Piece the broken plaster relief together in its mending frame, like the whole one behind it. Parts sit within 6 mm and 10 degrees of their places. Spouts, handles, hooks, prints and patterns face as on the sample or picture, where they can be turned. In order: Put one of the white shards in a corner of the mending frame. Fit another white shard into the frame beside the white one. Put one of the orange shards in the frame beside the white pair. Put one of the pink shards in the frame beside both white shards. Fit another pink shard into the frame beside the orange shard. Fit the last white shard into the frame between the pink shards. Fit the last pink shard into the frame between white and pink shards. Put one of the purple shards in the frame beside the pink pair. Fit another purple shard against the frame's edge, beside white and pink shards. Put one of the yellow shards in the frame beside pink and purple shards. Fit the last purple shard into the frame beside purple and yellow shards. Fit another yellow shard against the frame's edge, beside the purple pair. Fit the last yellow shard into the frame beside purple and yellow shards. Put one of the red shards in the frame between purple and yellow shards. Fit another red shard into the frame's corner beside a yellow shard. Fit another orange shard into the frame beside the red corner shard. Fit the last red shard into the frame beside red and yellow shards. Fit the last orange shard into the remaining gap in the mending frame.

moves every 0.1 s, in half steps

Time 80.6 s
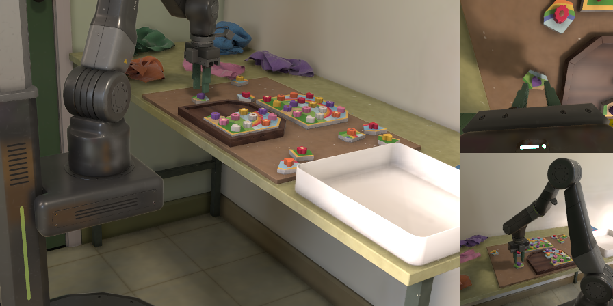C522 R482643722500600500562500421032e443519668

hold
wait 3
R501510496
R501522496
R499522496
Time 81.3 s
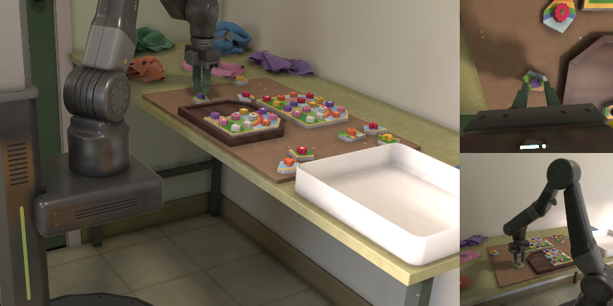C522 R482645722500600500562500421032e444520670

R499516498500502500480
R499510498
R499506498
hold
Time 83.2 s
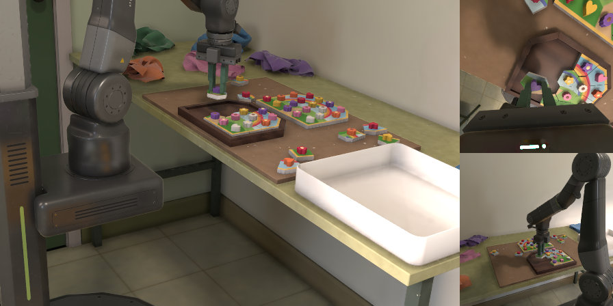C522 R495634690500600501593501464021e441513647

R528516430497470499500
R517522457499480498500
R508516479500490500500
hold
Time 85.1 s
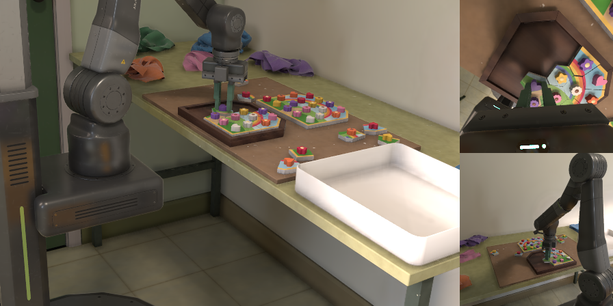C522 R498643681500600500597500476021e447514649

R501508496
R501504497499500498511
hold
hold
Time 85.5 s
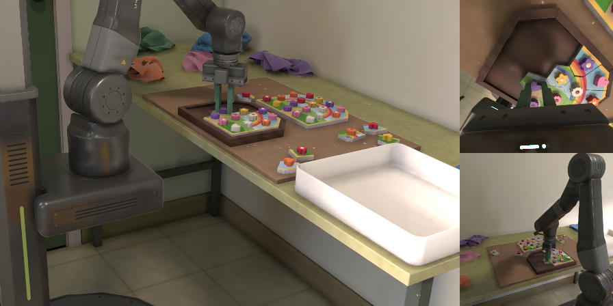C522 R499644681501600500597499476021e448514650

hold
hold
R497500499
hold
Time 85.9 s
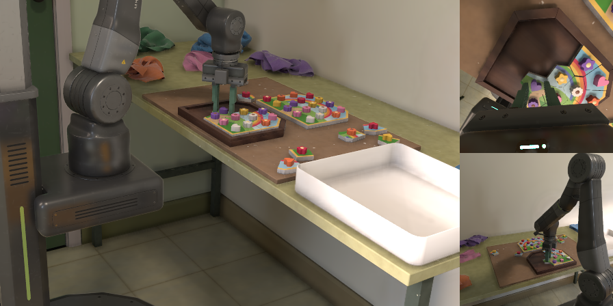C522 R499644681501600500597499476032e448514650

hold
hold
R504478499
R513458496500504500500
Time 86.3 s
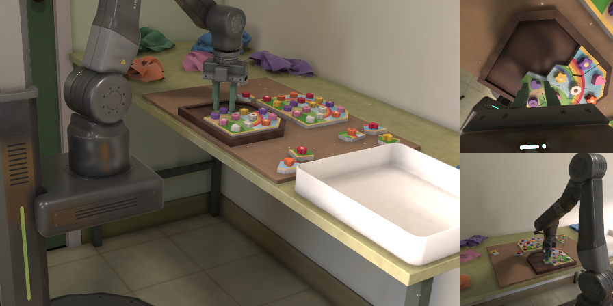C522 R499643681500600500597499476032e447514649

R542460488500512500500
R574474480500522500500
R601486474500528500500
R614494469500532500500
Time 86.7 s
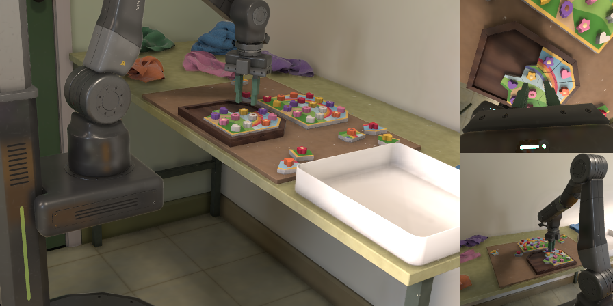C522 R516636676500600500591500459032e452515648

R620500468500534500500
R619500466500534500500
R619500466500534500500
R620500468499534498500
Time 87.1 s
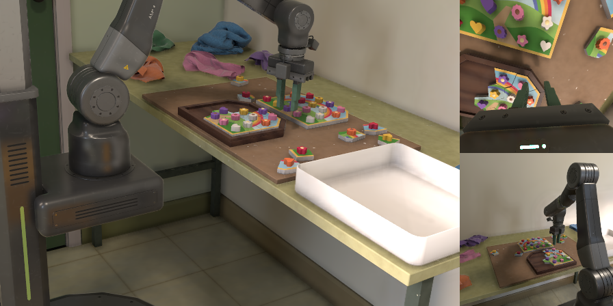C522 R543636669499600500578501438032e469521650

R620500468499532498500
R620498468499532498500
R620498468499534498500
R618498468499534498500
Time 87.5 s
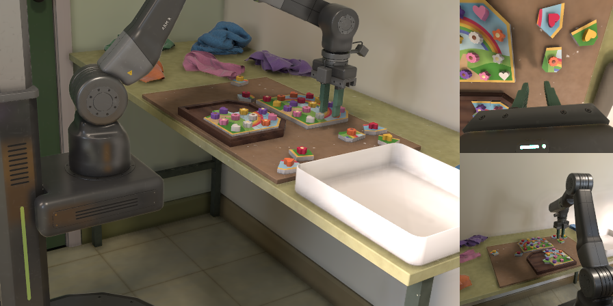C522 R569636663500600500560500420032e487531650

R618500468500534500500
R618500468500534500500
R614506469499532498500
R605512473499530498500
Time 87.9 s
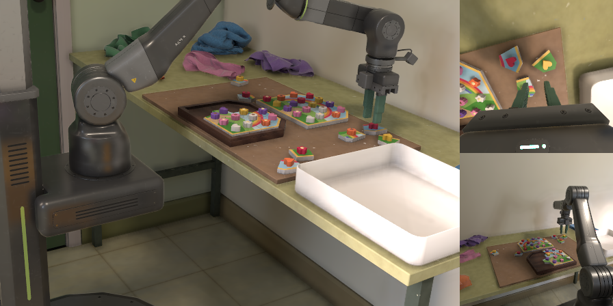C522 R594637656499600500539500408032e505547649

R575524480499524498500
R542532488501516497500
R515522495
R502506499499502498500
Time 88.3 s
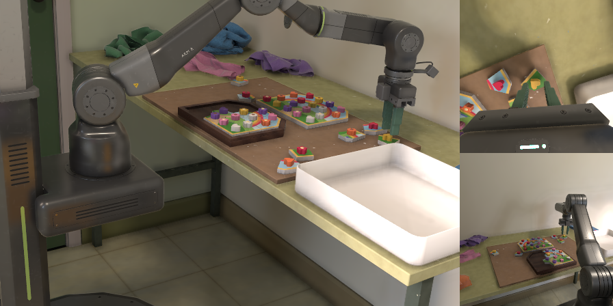C522 R603643653500600500529500404032e514558648

hold
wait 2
R498498501
R499496503
hold
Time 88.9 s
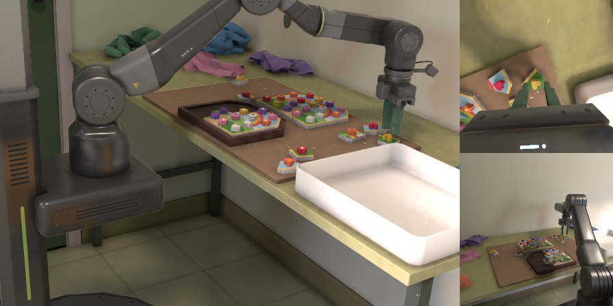C522 R603643654500600500529500404032e514558648

hold
hold
R496510501
R496520501
R498522501
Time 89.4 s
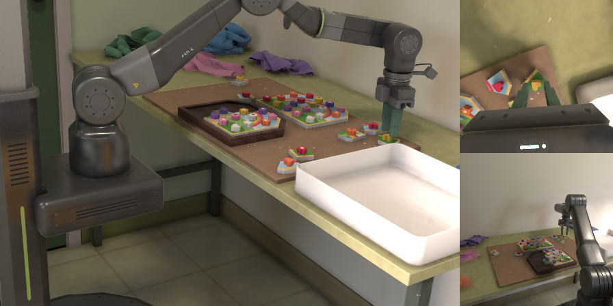C522 R603645654500600500529500404032e514559649

R497516499500500500480
R497510499
R498506501
hold
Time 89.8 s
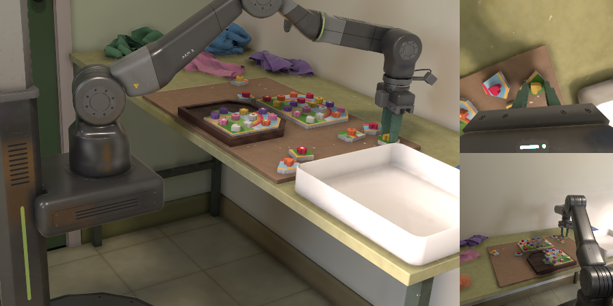C522 R603648654500600500529500404032e515560649

hold
hold
hold
hold
R494468500500494500500
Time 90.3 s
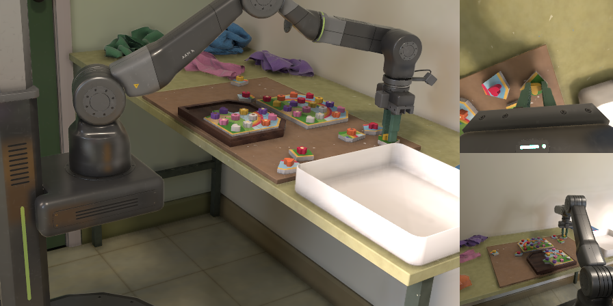C522 R603648654500600500530500404021e515560649

R488442502500484500500
R469430508499468498500
R444440514500452500500
R413456522500438500500
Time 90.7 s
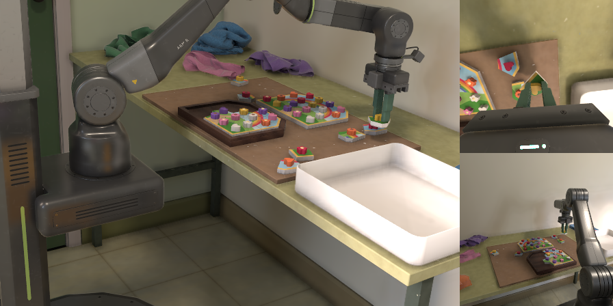C522 R597636655500600500550500413021e508550649

R388478526500428500500
R375492530500424500500
R375496530500424500500
R375498530499424503500
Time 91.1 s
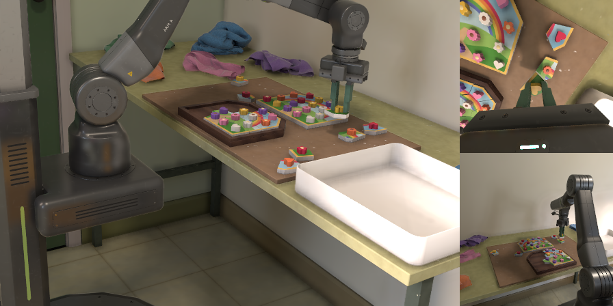C522 R569633662501600500591499459021e489533649

R375498530499424503500
R375498530500424500500
R375498530500424500500
R375498530501424502500
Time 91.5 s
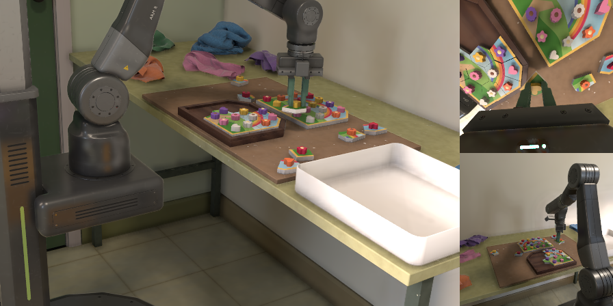C522 R542633668501600500599499515021e471522649

R375500530501424502500
R375500528500424500500
R375498528500424500500
R377498529500424500500
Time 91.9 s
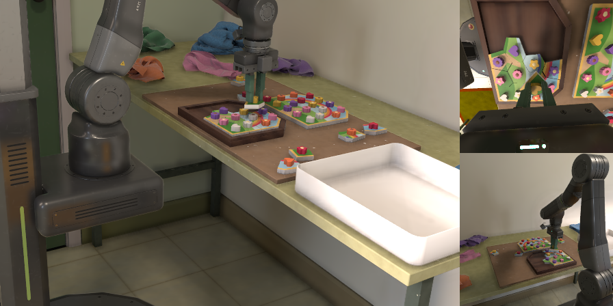C522 R515633675501600500575499566021e453515646

R377498529499424503500
R379502529499426503500
R389506527501430502500
R416516521501446502500
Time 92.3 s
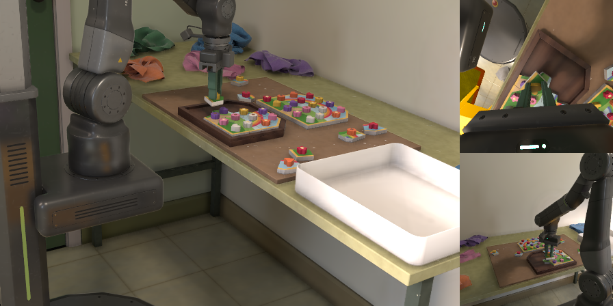C522 R490634680501600499530500595021e438511641

R447524513501464502500
R477518505501482502500
R492506502
hold
hold
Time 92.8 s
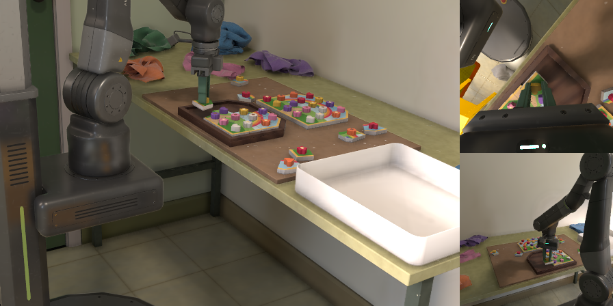C522 R485637682500600500519500598021e437511641

hold
hold
R502500499
R501500497
R501500497
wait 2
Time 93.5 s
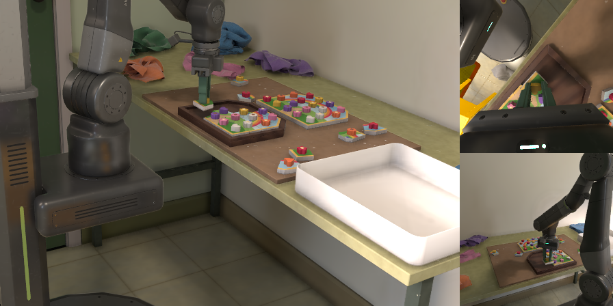C522 R486638681500600500519500598021e437511642

R499512498
R499522498501498497500
R499524498
R499520498
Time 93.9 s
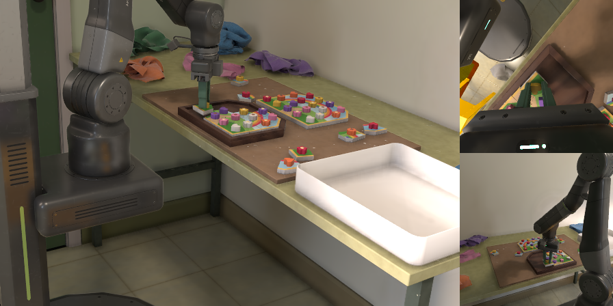C522 R486641681501600500518500598021e439512644

R501516496
R501512496
R501508496
R501506497500500500511
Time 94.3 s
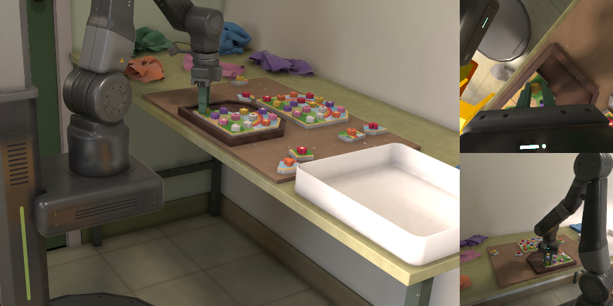C522 R486644681501600500518500598021e440512646

R499502498
hold
hold
hold
hold
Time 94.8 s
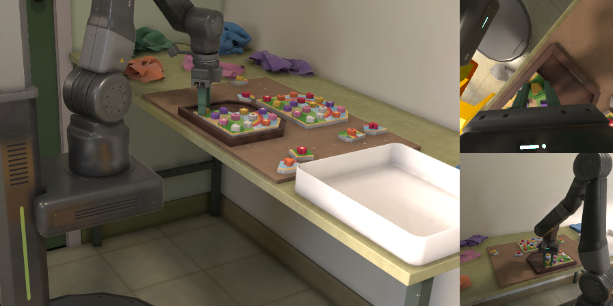C522 R486645680501600500518500598032e440512646

R501478504
R504458513
R511458541500498500500
R520472574
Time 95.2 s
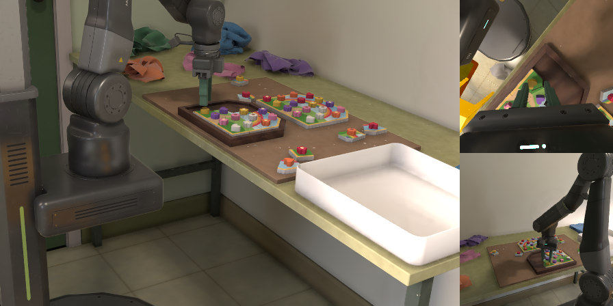C522 R487638684501600500518499598032e438512644

R526486601499498503500
R531496614501496502500
R532500620500496500500
R530500620500496500500
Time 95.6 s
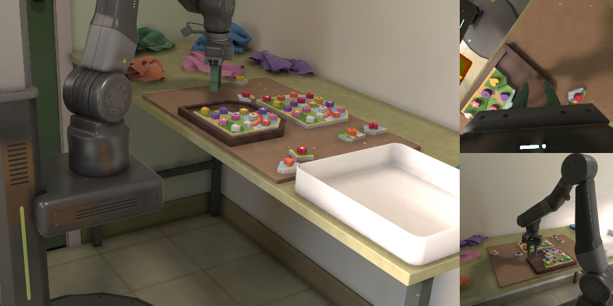C522 R493636708500600500515500599032e445516659

R530498620
R532498620502496499500
R532500620
R532500620502496499500
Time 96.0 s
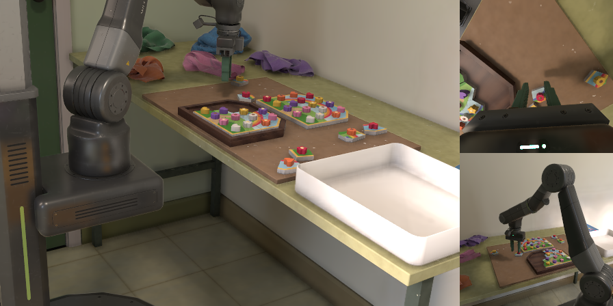C522 R499636731500600499513501599032e452525676

R532498618
R531500616502496499500
R531506614
R529512604503496501500
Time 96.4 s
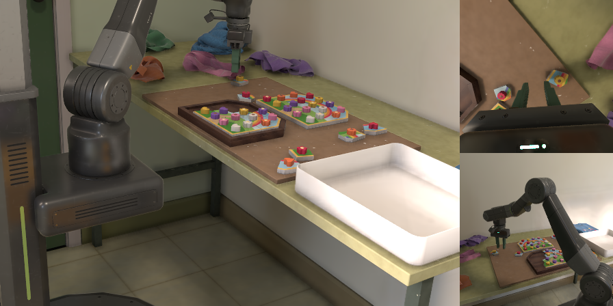C522 R507637761500600499510500599032e457538693

R520524574
R512534542
R506522517
hold
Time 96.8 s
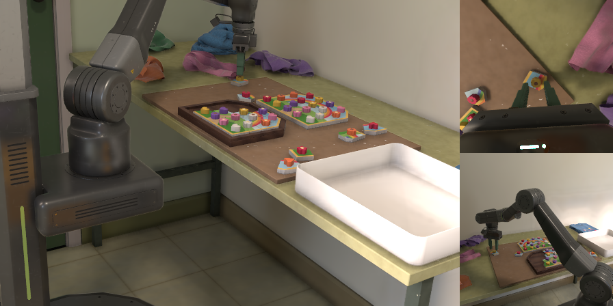C522 R510643772500600500509500600032e461548702

R499498496
hold
R499500498
R499510498499500498500
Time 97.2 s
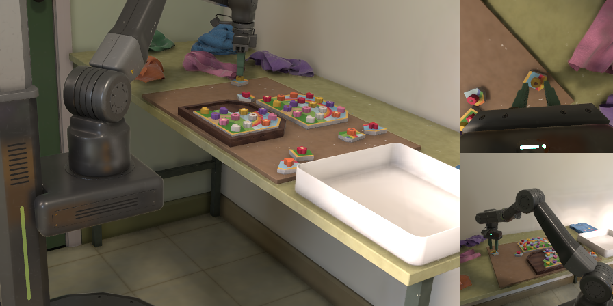C522 R510643772500600500509500600032e461548702

R499520496
R499520496500498500500
R499514496500498500480
R499510498500500500500
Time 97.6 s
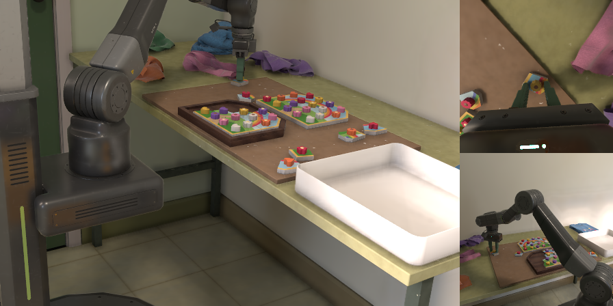C522 R510647772500600500508500600032e461550703

hold
R499500498
hold
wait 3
R501474496500510500500
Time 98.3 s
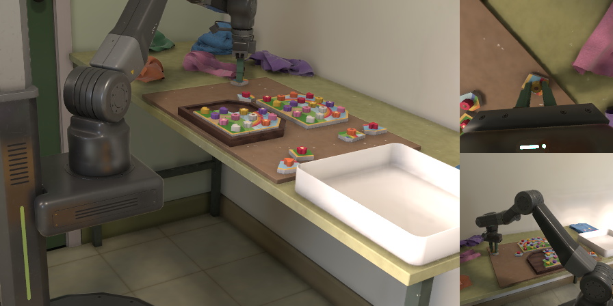C522 R510648772500600500509500600022e461550704

R501446491500524500500
R502432472502556499500
R502440449502584499500
R506456429500600500500
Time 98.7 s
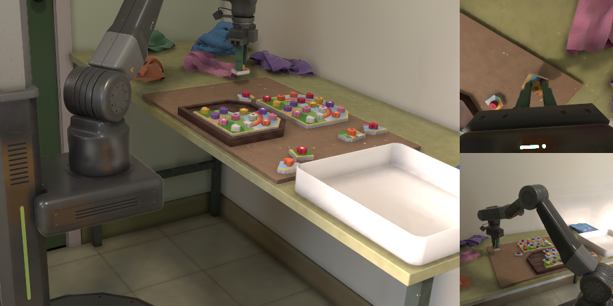C522 R510636767501600500546499589022e459542697

R508476415501604502500
R508490409501604502500
R506496408498606501500
R506498408498606501500
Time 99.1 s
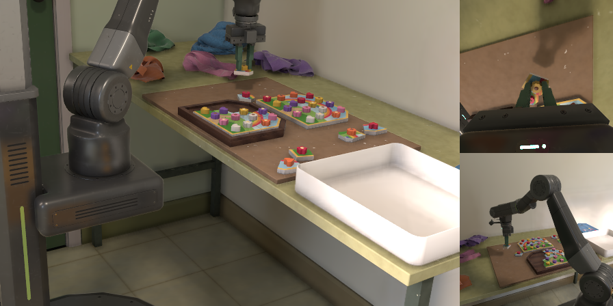C522 R512633748500600500595500531022e459532685

R508498409500606500500
R508498407500604500500
R508498407500604500500
R507498410500606500500
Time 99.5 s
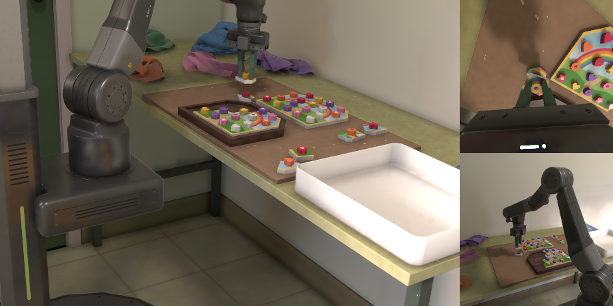C522 R514633728500600501589500455022e458525673

R507498410501606502500
R507498410501604502500
R508500407498604501500
R508502409498606501500
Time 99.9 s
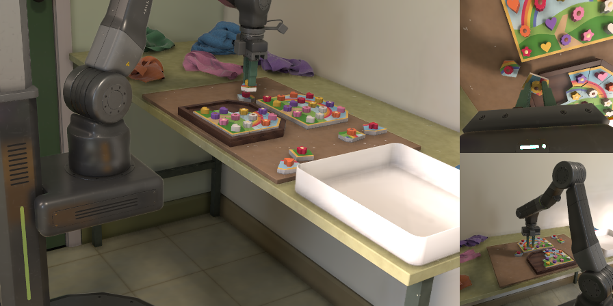C522 R516633709500600501531501405022e456520663

R508506413500602500500
R505516431500584500500
R501522451498562501500
R500516475498534501500
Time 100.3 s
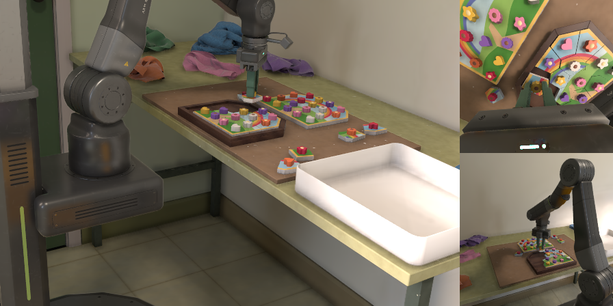C522 R517637694500600501469500405022e457519657

hold
hold
hold
hold
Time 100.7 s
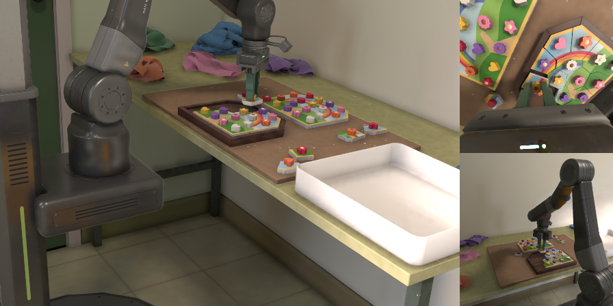C522 R517638693500600500464500407022e457519657

R500510500
R500522500
R499524498502500499500
R499520498
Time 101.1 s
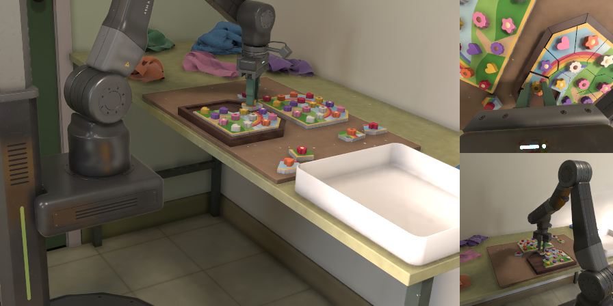C522 R518642693500600501464501407022e459520658

R501514497
R503510497
R501506497
R499506498500500500510
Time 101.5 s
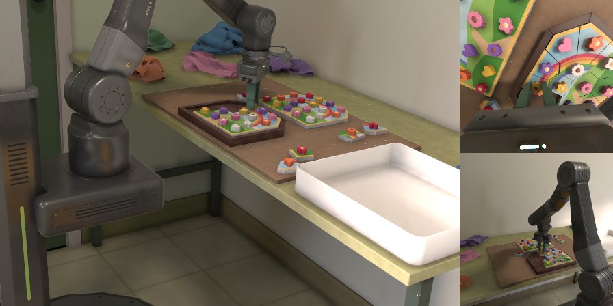C522 R518644693500600501464501407022e461521660

hold
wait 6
R497498499
hold
hold
